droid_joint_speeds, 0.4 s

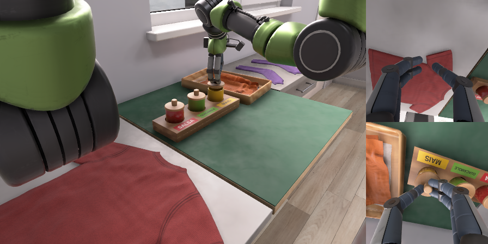R joints 8 -5 109 -32 -81 -126, 459 -330 898, 0 0 -100, -46 89 0, 7, tips 0 -13 144, 12 11 146, -12 11 145. L joints 4 6 101 39 -95 110, 517 180 922, 0 0 -100, 28 -96 0, 19, tips 0 19 145, 12 -17 146, -12 -17 147. Torso joints 708. Base. Camera -63 250 1173, 67 -55 -50, -65 -76 -3

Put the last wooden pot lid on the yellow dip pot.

[0.00, -0.01, -0.05, -0.01, 0.05, 0.03, 1.00, 0.000, 0.000, 0.000, 0.000, 0.000, 0.000, 0.000, 0.000, 0.000, 0.00, 0.00, 0.00, 0.00, 0.00, 0.00, 0.85, 0.000, 0.000, 0.000, 0.000, 0.000, 0.000, 0.000, 0.000, 0.000, 0.000, 0.000, 0.000, 0.000]
